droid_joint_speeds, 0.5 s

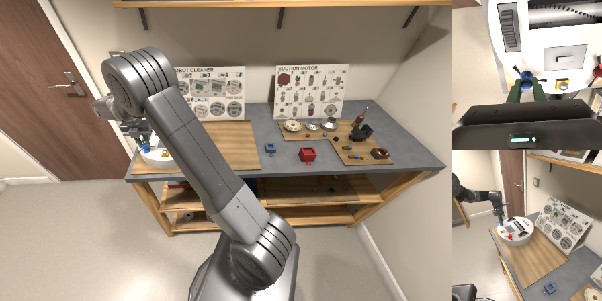R joints -74 52 60 0 67 48, 291 584 113, 0 0 -100, 44 -90 0, 23. Torso joints 491. Base. Camera -96 34 683, 63 26 -73, 38 -92 0

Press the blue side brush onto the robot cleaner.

[0.00, 0.04, 0.02, -0.01, -0.07, 0.00, 1.00, 0.000, 0.000, 0.000, 0.000]
